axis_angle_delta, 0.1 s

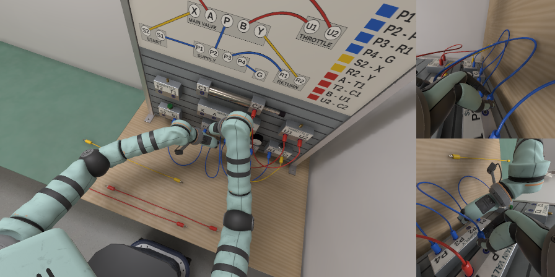R 663 -100 192, 57 -28 -77, 0 94 -34, 2, tips 12 30 104, 13 52 105, 6 38 54. L 663 -75 87, 57 -8 -82, -1 100 -10, 2, tips 11 -29 105, 13 -50 106, 5 -37 55. Base. Camera 255 -115 809, 50 8 -86, 33 -94 11

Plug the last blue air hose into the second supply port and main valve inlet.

right position: 0.7 0.0 0.3; rotation: 0.02 0.54 -0.84 2.2; gripper: 0.0; thumb: 0.1 0.9 -0.3; index: 0.1 -0.8 -0.3; middle: 0.0 0.0 0.0
left position: 0.3 0.1 0.2; rotation: 0.01 0.90 0.43 2.0; gripper: 0.0; thumb: 0.1 -1.2 -0.4; index: 0.2 1.1 -0.4; middle: 0.0 0.0 -0.1
base: 0.0 0.0 0.0
